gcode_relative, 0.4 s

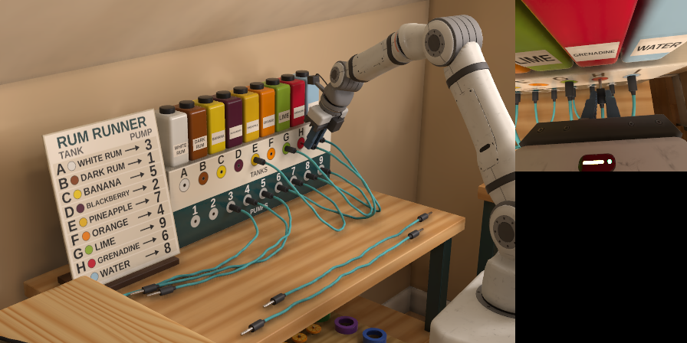R 707 -237 164, 48 -6 -87, -11 -99 0, 15. Base. Camera -349 1429 799, 56 -76 -34, -80 -59 -1

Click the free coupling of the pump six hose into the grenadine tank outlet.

G91 G1 X20.0 Y-2.0 Z-0.6 A0.0 B0.0 C0.0 S0.0
